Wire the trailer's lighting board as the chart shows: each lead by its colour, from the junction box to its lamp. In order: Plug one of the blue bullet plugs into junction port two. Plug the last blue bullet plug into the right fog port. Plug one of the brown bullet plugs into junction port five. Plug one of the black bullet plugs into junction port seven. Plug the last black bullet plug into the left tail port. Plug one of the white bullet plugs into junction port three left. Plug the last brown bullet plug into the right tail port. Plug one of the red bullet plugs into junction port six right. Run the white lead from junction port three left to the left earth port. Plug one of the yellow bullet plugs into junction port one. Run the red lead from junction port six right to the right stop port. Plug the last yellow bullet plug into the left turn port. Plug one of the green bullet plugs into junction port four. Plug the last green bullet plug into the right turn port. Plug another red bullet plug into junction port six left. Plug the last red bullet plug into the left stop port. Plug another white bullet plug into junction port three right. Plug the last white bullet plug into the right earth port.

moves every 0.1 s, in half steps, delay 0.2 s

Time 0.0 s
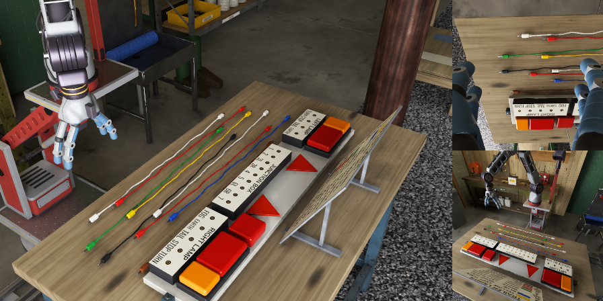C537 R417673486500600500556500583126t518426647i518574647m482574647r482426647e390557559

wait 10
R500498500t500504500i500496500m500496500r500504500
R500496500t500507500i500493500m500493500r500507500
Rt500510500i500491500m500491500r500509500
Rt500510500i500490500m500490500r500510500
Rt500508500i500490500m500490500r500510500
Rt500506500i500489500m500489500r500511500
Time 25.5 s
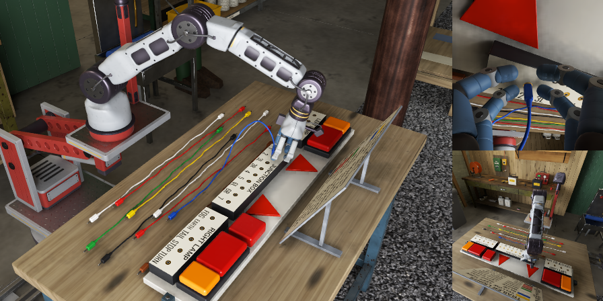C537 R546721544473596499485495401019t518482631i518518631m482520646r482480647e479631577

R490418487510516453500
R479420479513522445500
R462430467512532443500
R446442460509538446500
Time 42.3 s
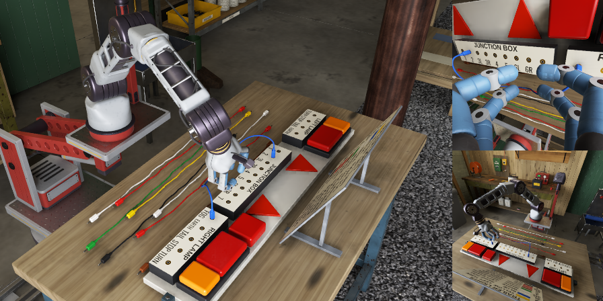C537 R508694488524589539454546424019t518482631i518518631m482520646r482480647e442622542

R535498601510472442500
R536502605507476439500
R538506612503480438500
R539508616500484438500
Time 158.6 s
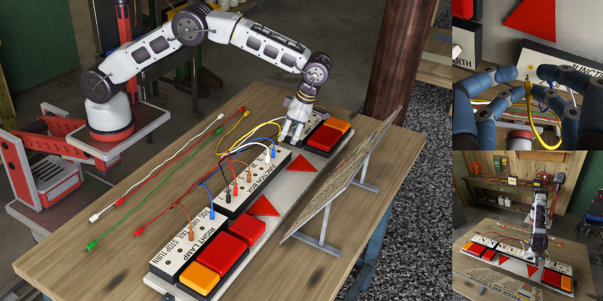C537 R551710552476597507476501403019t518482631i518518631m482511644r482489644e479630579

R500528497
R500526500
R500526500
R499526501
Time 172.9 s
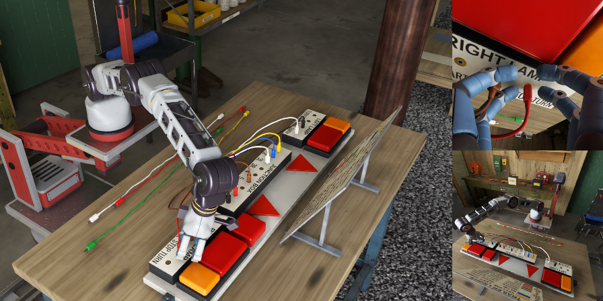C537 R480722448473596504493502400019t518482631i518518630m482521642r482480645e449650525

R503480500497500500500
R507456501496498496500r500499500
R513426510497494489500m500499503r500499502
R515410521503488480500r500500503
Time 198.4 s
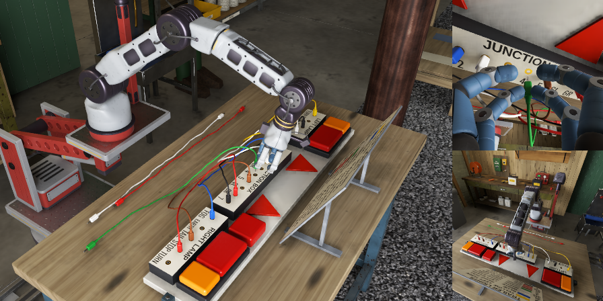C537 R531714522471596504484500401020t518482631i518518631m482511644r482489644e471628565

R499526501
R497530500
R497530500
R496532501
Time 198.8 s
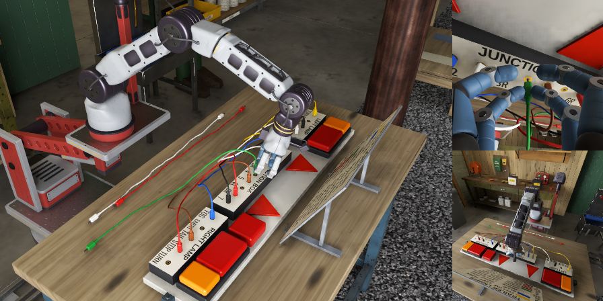C537 R531719522471596504484500401020t518482631i518518631m482511643r482489643e472629564

R496526501
hold
R499514501
R499508501
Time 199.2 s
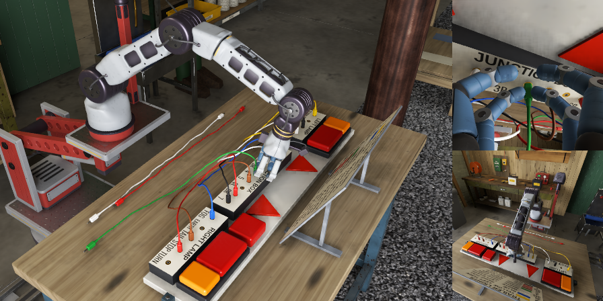C537 R531722522471596504484499401020t518482631i518518631m482511642r482489641e473630564

R499506501
hold
hold
Rm500509498r500491498
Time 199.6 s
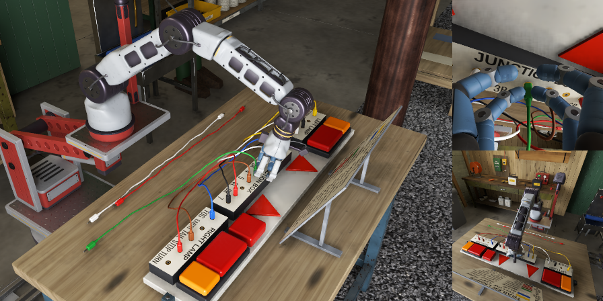C537 R531721522471595504484499401020t518482631i518518631m482511642r482489642e473630564

hold
Rm500509498r500491498
Rm500511501r500490501
Rm500504504r500496504
Rm500497503r500503503
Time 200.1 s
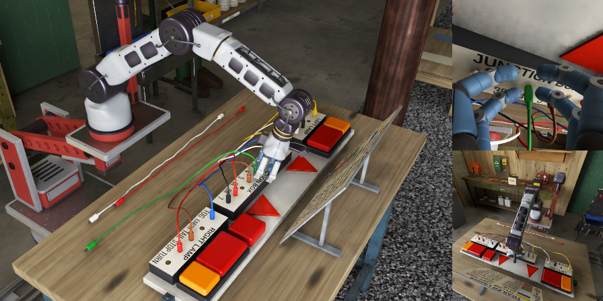C537 R531722522471596504484500401020t518482631i518518631m482519640r482482640e473630564

Rm500494503r500505503
Rm500497503r500502503
Rr500500503
hold
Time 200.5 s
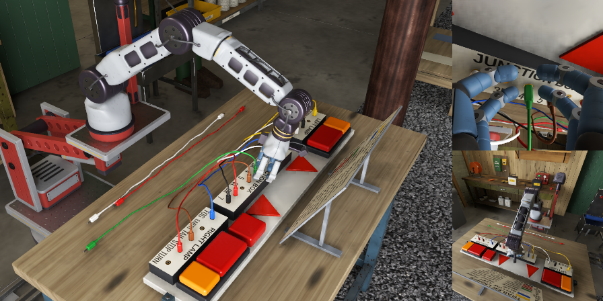C537 R531722522471596504484500401020t518482631i518518631m482520644r482481643e472630564

Rr500500501
hold
R500496500
R500476500
R499450501
R494424503
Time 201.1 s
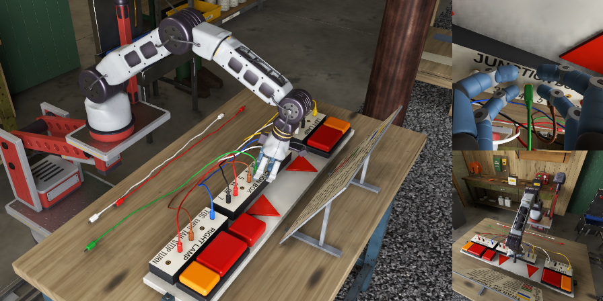C537 R531722522471596504484500401019t518482631i518518631m482520646r482480646e472630564

R489408508
R476404515
R465412524
R455436531
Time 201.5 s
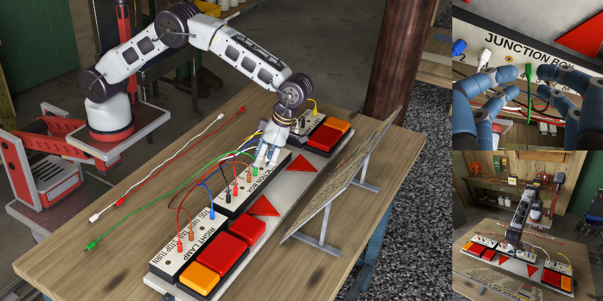C537 R529708522471596504484500401019t518482631i518518631m482520646r482480646e469625566

R453462532
R467484524
hold
hold
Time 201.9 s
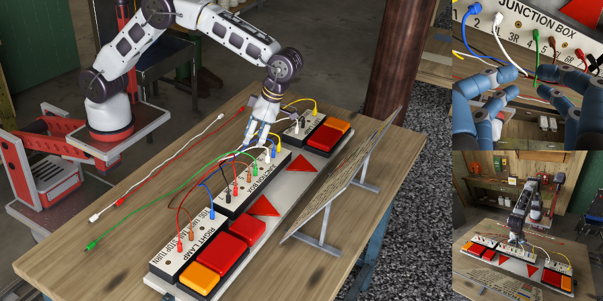C537 R521695528471596504484499401019t518482631i518518631m482520646r482480646e460614572

hold
B500499500
B500492500
B500481501
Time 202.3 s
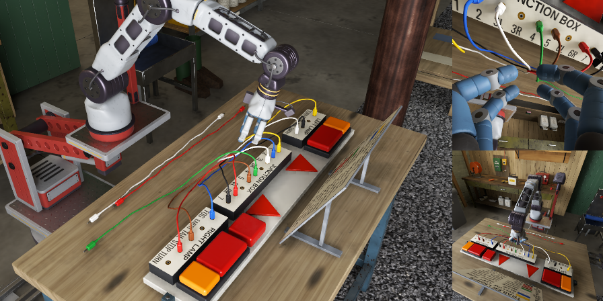C537 R519694529471596504484500401019t518482631i518518631m482520646r482480646e458612573

B500475502
B500481501
hold
hold
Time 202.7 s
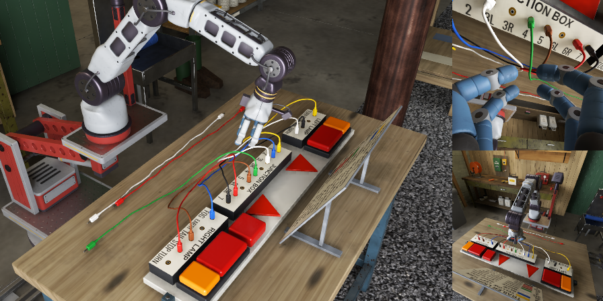C537 R516694525471596504484500401019t518482631i518518631m482520646r482480646e455612568

hold
hold
hold
R499500499
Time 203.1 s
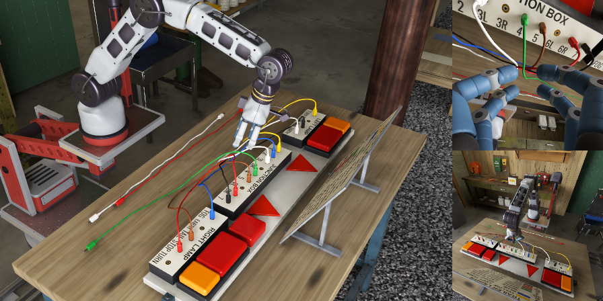C537 R515694523471596504484500401019t518482631i518518631m482520646r482480646e454612567

R486498491501506490500
R470496481502514482500
R452492468502522470500
R440496458500530460500
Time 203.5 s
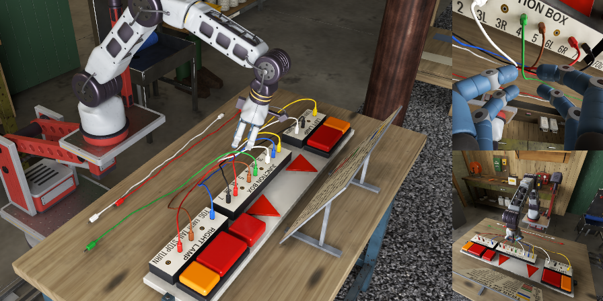C537 R514694522475597505482501402019t518482631i518518631m482520646r482480646e453611567

R424494451498538455500
R417496450495544452500
R414498450490548453500
R413500451488552456500
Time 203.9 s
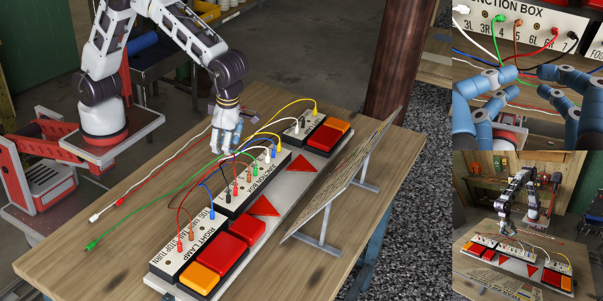C537 R502693514504600508461509408019t518482631i518518631m482520646r482480646e435601567

R414506453485554462500
R414508453480554466500
R414510453478556469500
R413512454476558473500
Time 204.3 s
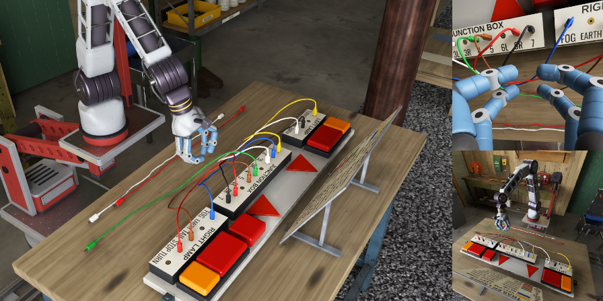C537 R485694503534594492434517426019t518482631i518518631m482520646r482480646e416593574

R410514454473558479500
R410516454470560484500
R410516454469560488500
R410520454469560491500
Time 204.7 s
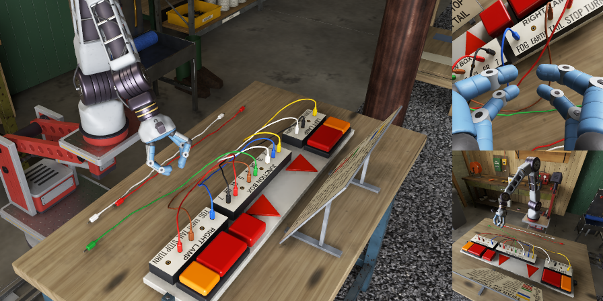C537 R467696492541583461414521454019t518482631i518518631m482520646r482480646e405589583

R408522453468558493500
R410526451468556493500
R411528450466554500500
R413530448466554505500
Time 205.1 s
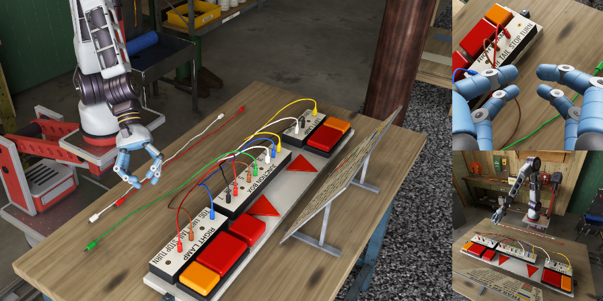C537 R448699482524568431403522489019t518482631i518518631m482520646r482480646e403589585

R417532450467554515500
R423534450467554521500
R431540453469552528500
R440548456473548532500
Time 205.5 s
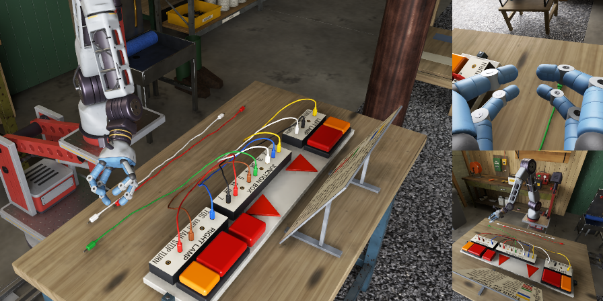C537 R429704471491551414404519521019t518482631i518518631m482520646r482480646e409592572

R461556466479540532500
R480560477484530530500
R496552487493516521500
R500538494500506511500
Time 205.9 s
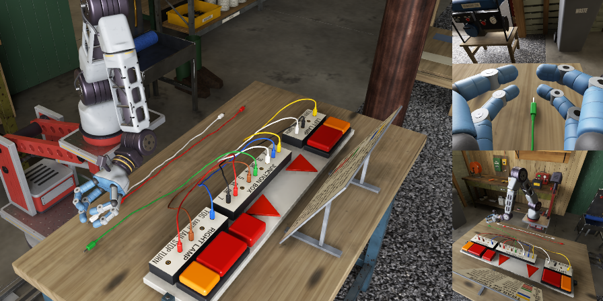C537 R416713464456530416412506548019t518482631i518518631m482520646r482480646e424605550

R503520497
hold
R501502499
hold
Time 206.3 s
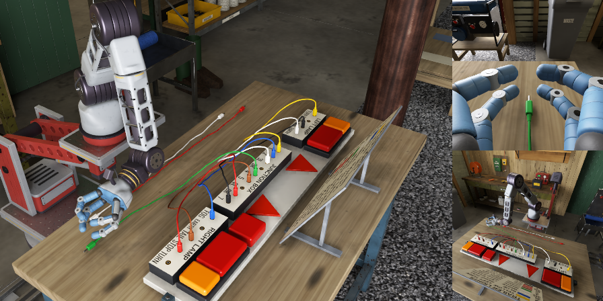C537 R415720463449525418415500552019t518482631i518518631m482520646r482480646e431615540

R501504501501500499500
R503522506501502499500
R506542509501504499500
R506550506
R500542503
R500530500
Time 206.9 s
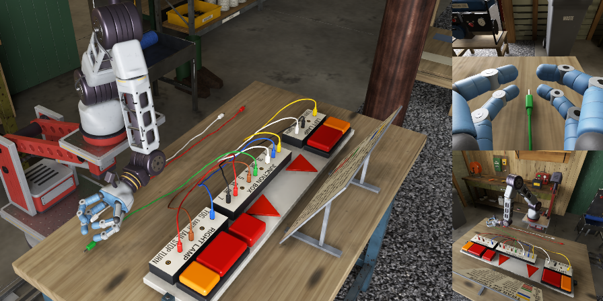C537 R416724463449526418415500553019t518482631i518518631m482520646r482480646e434617538

R500520500
R500510500
hold
hold
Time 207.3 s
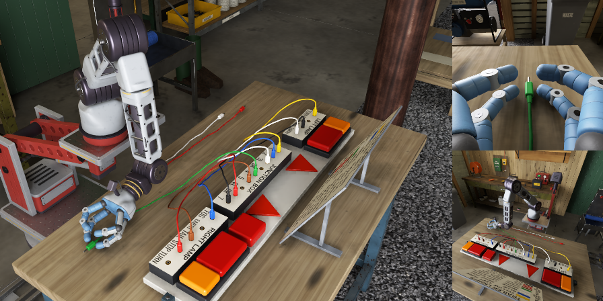C537 R416731464448527419416500554019t518482631i518518631m482520646r482480646e436623534

hold
Rm500484496r500516496
Rm500480492r500520492
Rm500481491r500519491
Rm500481490r500519490
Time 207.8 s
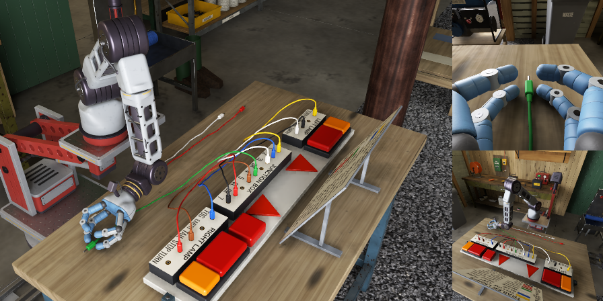C537 R416731464448527419416500554019t518482631i518518631m482517646r482483646e437623534

hold
hold
hold
hold
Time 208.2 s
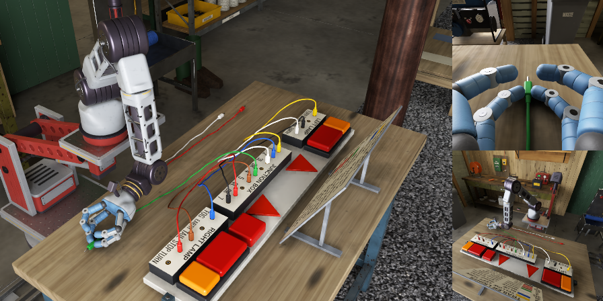C537 R416731464448527419416500554020t518482631i518518631m482511644r482489644e437623534

hold
R500482500501498496500
R499462499504494490500
R494444497513484482500
R494436494523472475500
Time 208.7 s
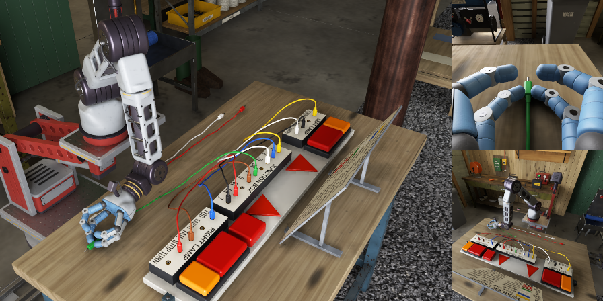C537 R416731464449527419415500553020t518482631i518518631m482511644r482489644e436622534

R499420490530460471500
R509414486533452473500
R523416480533446482500
R538424473531442492500
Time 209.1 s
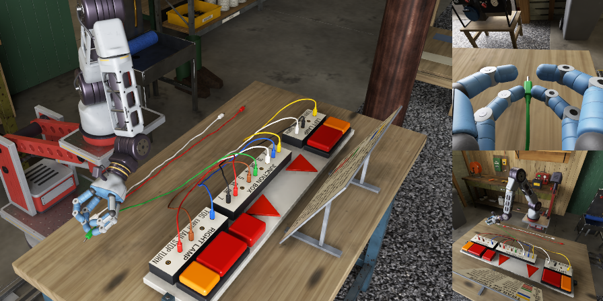C537 R416718462469545416408508538020t518482631i518518631m482511644r482489644e419604550

R550438468530440502500
R555450465530440510500
R560464464527440513500
R565468464524438513500
